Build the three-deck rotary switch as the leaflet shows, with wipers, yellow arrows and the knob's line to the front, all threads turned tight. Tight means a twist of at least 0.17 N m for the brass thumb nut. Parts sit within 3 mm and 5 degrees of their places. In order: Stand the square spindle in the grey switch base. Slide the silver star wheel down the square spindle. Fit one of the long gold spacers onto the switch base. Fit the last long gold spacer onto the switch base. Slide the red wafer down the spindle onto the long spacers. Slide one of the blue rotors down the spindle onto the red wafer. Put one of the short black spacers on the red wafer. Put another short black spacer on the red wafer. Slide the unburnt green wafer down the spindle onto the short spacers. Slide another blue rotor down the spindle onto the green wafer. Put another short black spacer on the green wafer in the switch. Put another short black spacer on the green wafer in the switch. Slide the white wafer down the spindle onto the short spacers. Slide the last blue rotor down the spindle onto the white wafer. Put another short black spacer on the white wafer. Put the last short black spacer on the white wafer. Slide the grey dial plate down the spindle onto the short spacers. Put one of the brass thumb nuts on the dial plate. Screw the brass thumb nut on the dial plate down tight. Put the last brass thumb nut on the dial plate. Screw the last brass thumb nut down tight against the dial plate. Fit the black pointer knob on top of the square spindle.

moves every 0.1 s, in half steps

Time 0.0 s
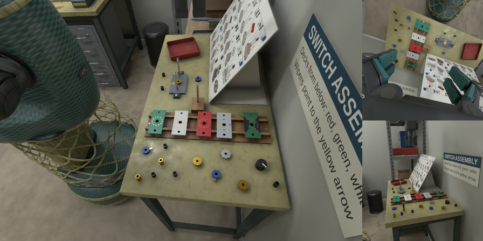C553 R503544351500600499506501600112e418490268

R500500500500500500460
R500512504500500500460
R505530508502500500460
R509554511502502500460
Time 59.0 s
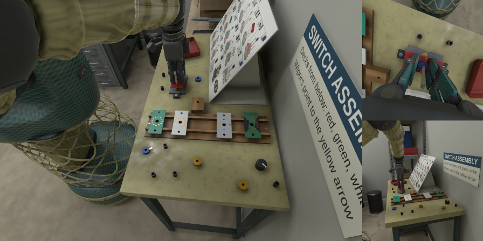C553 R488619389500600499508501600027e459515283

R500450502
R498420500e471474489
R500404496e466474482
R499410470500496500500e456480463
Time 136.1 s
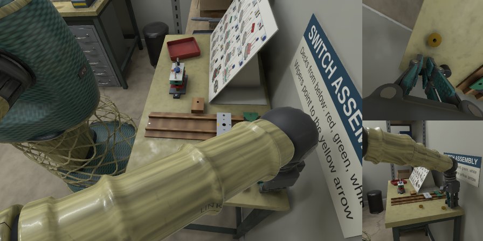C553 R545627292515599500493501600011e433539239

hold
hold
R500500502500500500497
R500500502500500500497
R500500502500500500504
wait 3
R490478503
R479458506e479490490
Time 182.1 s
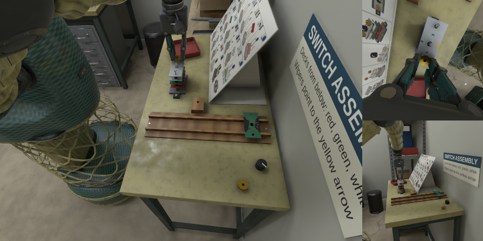C553 R490606402499600499401500517022e461511292

R516500498500614498500e471446529
R516500496500616498500e467442530
R513500493498616498500e464442534
R511500491498616498500e460440537
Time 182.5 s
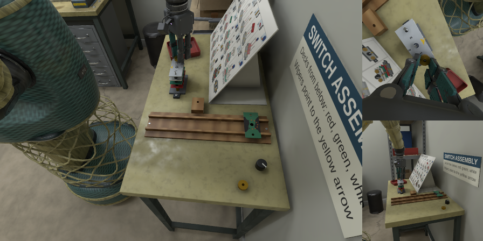C553 R492606400499600499450500587022e455499298

R507500489498618498500e454438541
R505500487498618498500e451436546
R501500488498618498500e447434552
R499500490498606498500e450440556
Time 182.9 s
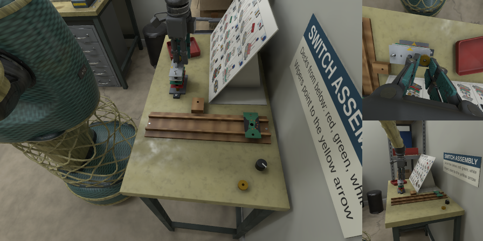C553 R493606396499600500536501593022e444486307

R500500496498562498500e468462538
R502500504498508498510
R505500511500450500507e526526479
R506500515500404500500e548552457
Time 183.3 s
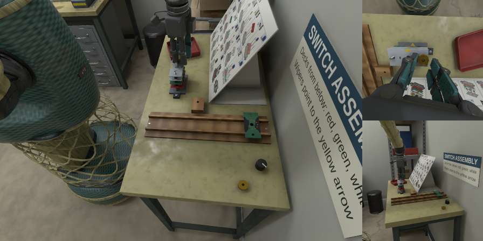C553 R493605397500600499526501596030e443484309

R502500514500386500500e551560452
R498500516500382500500e550562456
R494500517500382500500e546562461
R490502515500384502500e542560465
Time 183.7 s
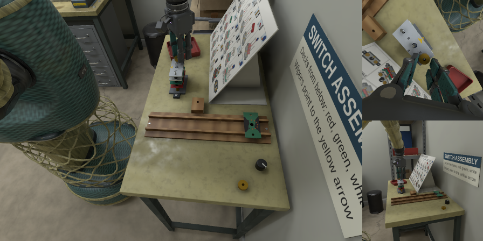C553 R492605401500600498441501581029e454497300

R487502511502384502500e537558468
R485500510502384500500e531554470
R485498506500386500500e529552473
R484500502500388500500e527552475
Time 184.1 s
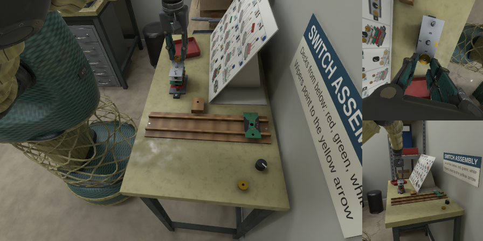C553 R489605402500600499401500516029e461510293

R486502498500390502500e523550473
R483500496500390502500e519548474
R485500494500390500500e517548474
R487500491502392500500e515548472
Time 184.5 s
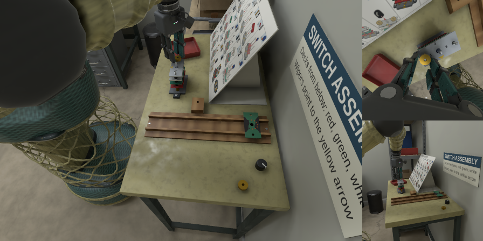C553 R486605401500600498429499430029e465520288

R491502487500394502500e513546474
R494502485500394502500e512544477
R496500486500396500500e512546477
R498500486500398500500e510542479
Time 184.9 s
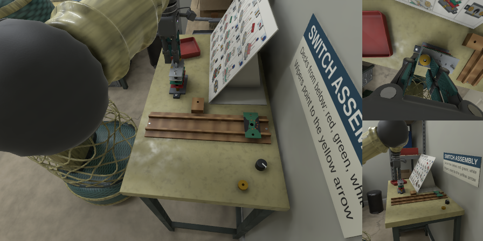C553 R485605398500600499501499400029e468530282

R501500488500410502500e506534481
R501500494500450502500e503518490
R500500502500498500485
R499500510500550500500e497480510
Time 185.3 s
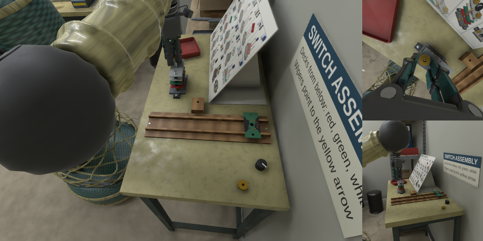C553 R485606397500600499524499403025e469535280

R498500514500586500500e494466519
R500500516498602500500e492458523
R502500516498606500500e491456525
R506500515500608498500e489456525
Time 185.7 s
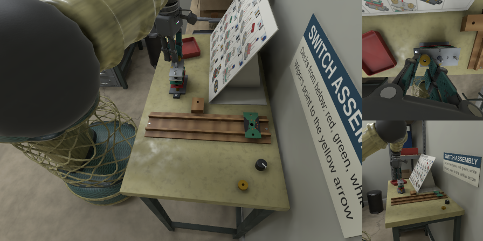C553 R485606400499600499449499414023e467526284

R508500515500606498500e487454526
R511500513500606500500e485454526
R513500511500610500500e483452526
R515500506498612498500e481452526
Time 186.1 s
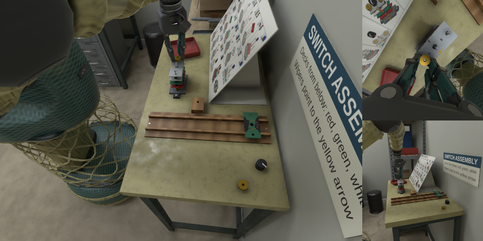C553 R488606402499600499402499479022e464516290

R517500504498610498500e477450527
R516500500500610498500e475448527
R516500496500612498500e471448527
R513500494498612498500e469446530
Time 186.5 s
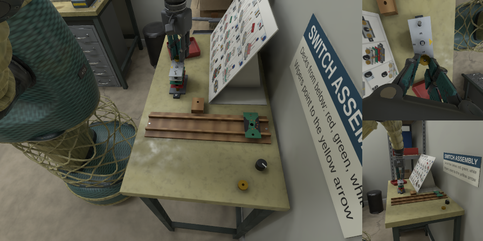C553 R491606402499600499414500551022e458505295

R511500491498614498500e465444532
R509500489498616498500e460438535
R505500487498616498500e456438539
R503500488498616498500e453436545
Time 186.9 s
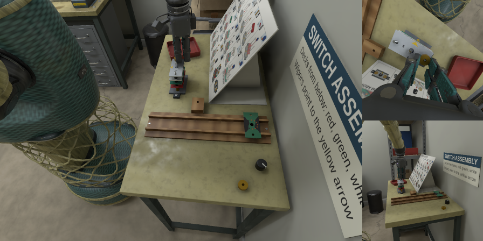C553 R493606399499600499484500599022e450493301

R499500488498618498500e448434554
R497500490498602498500e452444554
R498500496498558500500e471468533
R500500504498504500510
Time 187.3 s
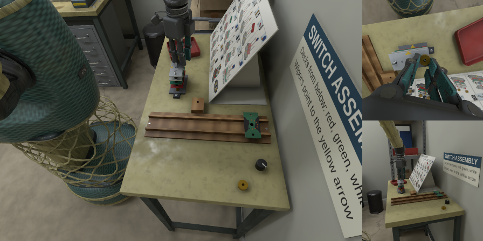C553 R492606396500600499551501586022e441483310

R503500512500444500507e528528477
R504500518500400500500e549554454
R504500516500384500500e553564452
R500500516500382500500e550562458
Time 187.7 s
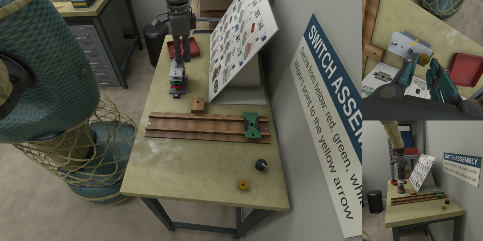C553 R493606399500600499480501598029e449492303

R492500517500382502500e544560463
R490500515500384502500e539558468
R489502511502386500500e535556470
R487500507502388500500e531554470
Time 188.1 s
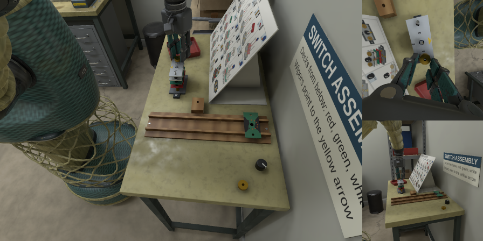C553 R491606402500600499411501547029e458505296

R485500506500390502500e529552473
R482502502500390502500e526550477
R484500500500388500500e521548474
R483500496500390500500e519548474
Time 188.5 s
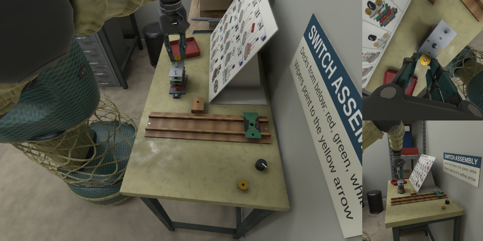C553 R488606402500600499403500474029e464516290

R487500491500392502500e517548474
R489500491500394502500e515546474
R491500489502394502500e513546474
R493502487502394500500e509542475
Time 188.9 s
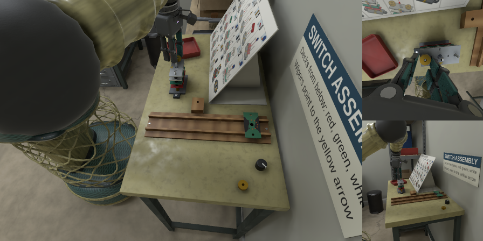C553 R485605400500600499453499412029e467526284

R496502484500394500500e510544477
R498500486500396500500e510544479
R501500488500410500500e508536481
R501500494500450500500
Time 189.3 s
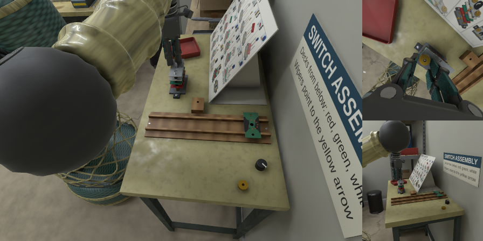C553 R485606397500600499531499405029e469535280

R500500500
hold
hold
R499500506500544500485
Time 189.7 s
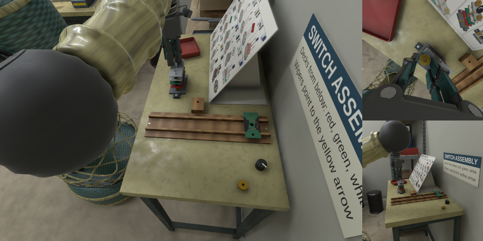C553 R485606397500600499528499404029e469536279

R499500512500586500500e494468517
R500498516498602500500e494464521
R502498516500604500500e491458525
R506498515500606500500e489456525
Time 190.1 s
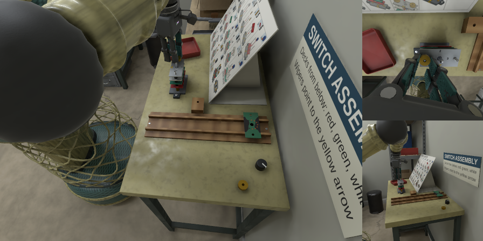C553 R485606400500600499462499407023e467527284

R508498515500606500500e487454528
R511498513498608498500e487452528
R513498511498608498500e485454528
R515498508500610498500e481452526
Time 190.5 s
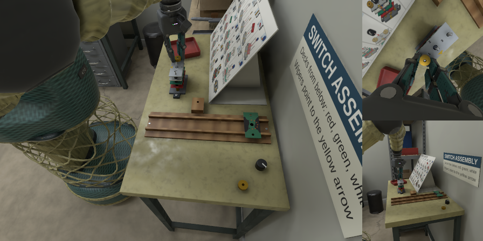C553 R488606402500600498403499475023e465518289

R515498504500610498500e477450525
R516498500500610498500e475448525
R516498496498612498500e473448525
R513498494498612498500e471446527
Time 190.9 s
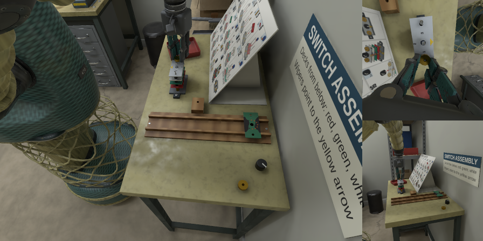C553 R491606402499600499417500556022e459507294

R511498491498612498500e465442530
R509498489498616498500e460440535
R507498487498616498500e456438537
R503498488498616498500e454436543
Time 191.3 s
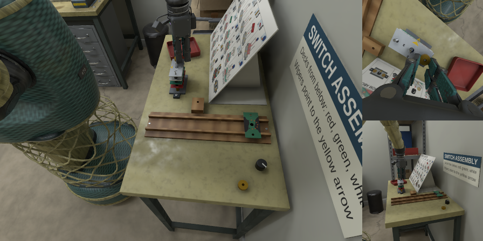C553 R493606398500600499490501600022e451495301

R499498488498618500500e451436550
R497498488498610500500e451440552
R497498494498566500500e470462536
R500498502498516500510
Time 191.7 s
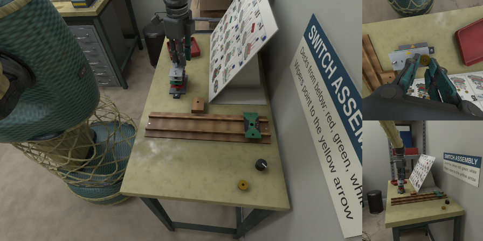C553 R492606396500600499551501586023e442483309

R503498510500462500507e518522484
R504498514500418500500e538546464
R501500512500400500500e546554459
R500502514500398500500e544554463
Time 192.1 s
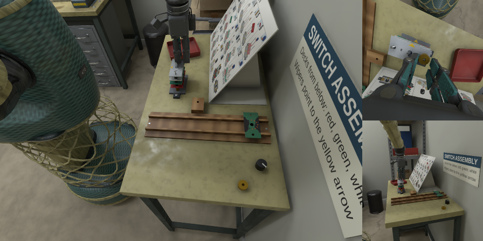C553 R493606398500600499503501600029e448491303

R496502515500398502500e541554467
R494500515500400502500e537552472
R493500513500400500500e533550472
R489500509500400500500e531550474
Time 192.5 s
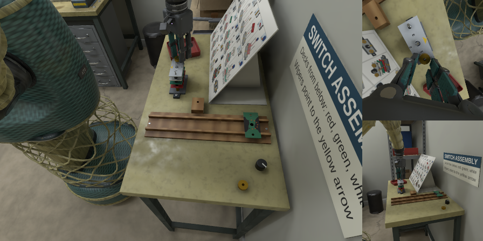C553 R492606402500600498425501567029e457502297

R487500507500398500500e529548475
R487500506500400500500e526546477
R484502504500400502500e524546477
R486500502500406502500e520542480
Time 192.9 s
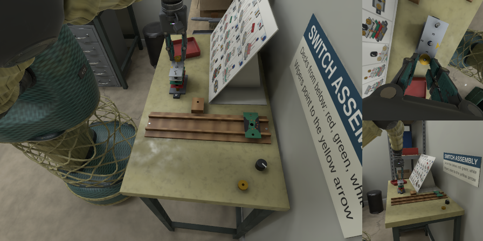C553 R489606402500600498400500496029e463513292

R492500501500442500500
R498500500500484500485
R502500502500520500500
R506500501500540500500
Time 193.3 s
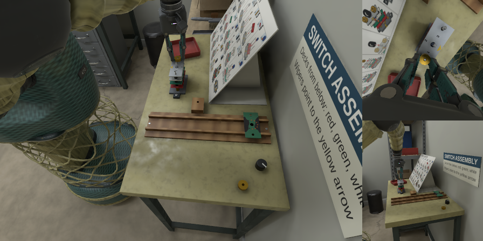C553 R488606403500600499400500490023e463515291

R506500501500532500500
hold
hold
R500500500
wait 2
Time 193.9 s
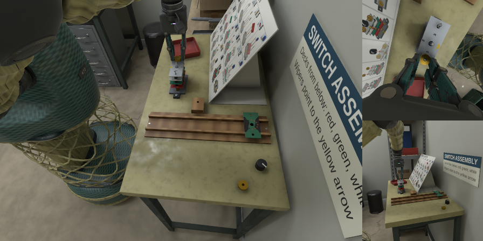C553 R489606403500600499400500500023e462512292

R504500500500528500500e498494502
R508500499500558500500
R510500499500568500500e485472514
R508500497500564500500e485474514
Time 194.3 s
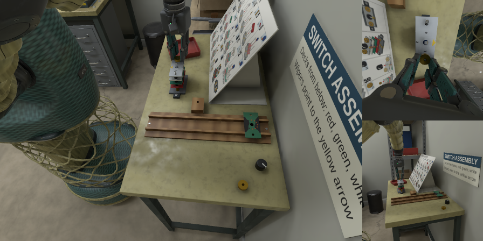C553 R491606402500600499408500540023e461509294

R506500499500540500500e489482509
hold
hold
hold
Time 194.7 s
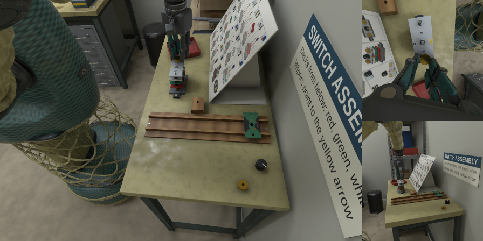C553 R491606402499600499414500550023e459507295

R502500498500528498500e493488507
R506500495498558498500
R506500495498566500500e482468518
R506500495500564500500
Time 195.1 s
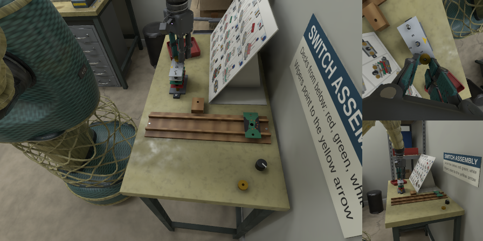C553 R493606401499600499439501579024e457502297

R502500496500542500500
hold
hold
R500500498500530500500e491488507
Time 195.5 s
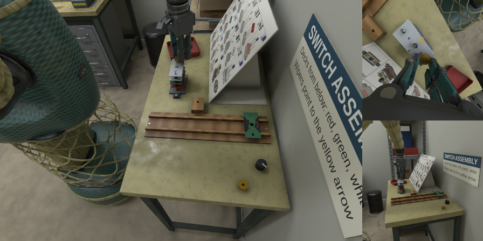C553 R493606400500600499453501588023e455499298

R501500494500558498500
R501500494500568498500e476466521
R499498494498562500500
R500498496500542500500
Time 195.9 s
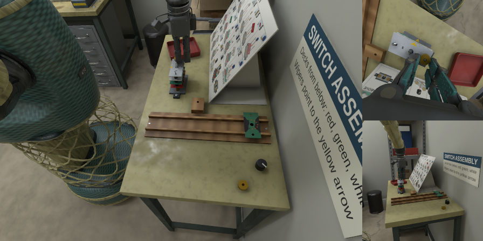C553 R493606398500600499496501600024e450493302

hold
hold
hold
R498498500500530502500e491488509
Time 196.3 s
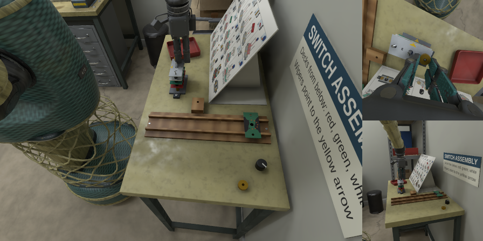C553 R493606398500600499502501600024e449492303

R498498496500560500500
R495498494500570500500e471464529
R496498496500566500500
R500498498500540500500e484480518
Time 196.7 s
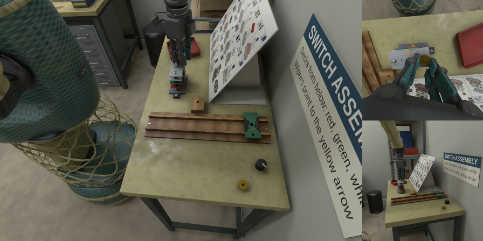C553 R493606396500600499548501588023e443485308

R500498502
R500498504500504500500
hold
hold
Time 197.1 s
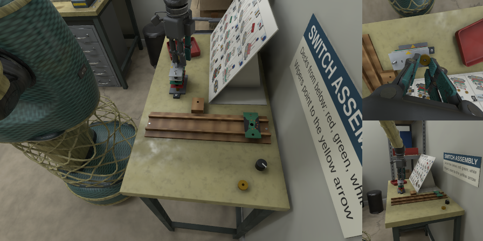C553 R492606396500600498550502587022e443484309

R503498510500456500510e522526477
R504498518502412500507e542550459
R504498518502394502500e546558457
R500500514500394502500e544558463
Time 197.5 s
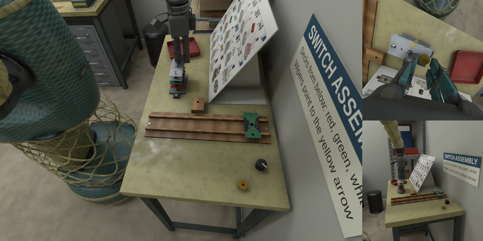C553 R493606399500600498489501599029e449492303

R496500517500394500500e540556465
R494500515502394500500e537554470
R489500511502394502500e533552472
R487500509500394502500e531552474
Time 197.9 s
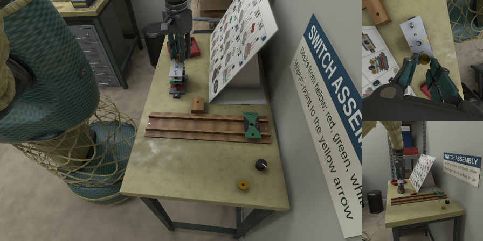C553 R491606402500600499420501560029e457504296

R487500507500394500500e530550477
R487502506500394500500e526548477
R484500502500396500500e522546477
R486500500502404502500e518542478
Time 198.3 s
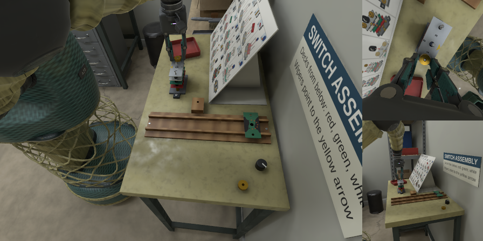C553 R488606402500600499401500485029e463515291

R492500499502440502500e513528487
R498500500500482500485
R502500502500520500500
R504500502500542500500
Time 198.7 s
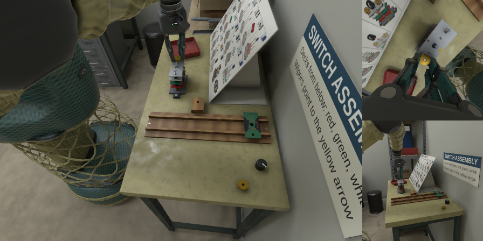C553 R488606402500600499403499474023e464517290

R506500501500532500500e495488509
hold
hold
hold
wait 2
